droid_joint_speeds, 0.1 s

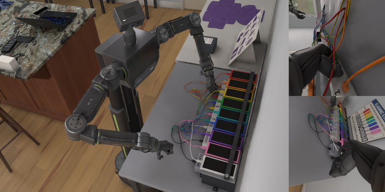R joints 78 82 -97 116 100 -38 -54, 444 -285 185, 25 -7 -97, 28 96 0, 22, tips 13 16 90, 13 63 91, 5 37 62, -8 34 56, -18 33 50. L joints 35 83 -95 100 49 21 -48, 383 375 21, 69 11 -72, -17 99 0, 8, tips 14 -24 90, 15 -53 92, 6 -37 63, -9 -34 56, -18 -33 50. Torso joints 860. Base. Camera 918 -864 1370, -49 51 -71, 79 60 -11

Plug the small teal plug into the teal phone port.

[0.00, 0.00, 0.00, 0.00, 0.00, 0.00, 0.00, 0.73, 0.000, 0.000, 0.000, 0.000, 0.000, 0.000, 0.000, 0.000, 0.000, 0.000, 0.000, 0.000, 0.000, 0.000, 0.000, 0.00, 0.00, 0.00, 0.00, 0.00, 0.00, 0.00, 0.95, 0.000, 0.000, 0.000, 0.011, 0.012, 0.001, 0.000, 0.000, 0.000, 0.000, 0.000, 0.000, 0.000, 0.000, 0.000, 0.000, 0.000, 0.000, 0.00]
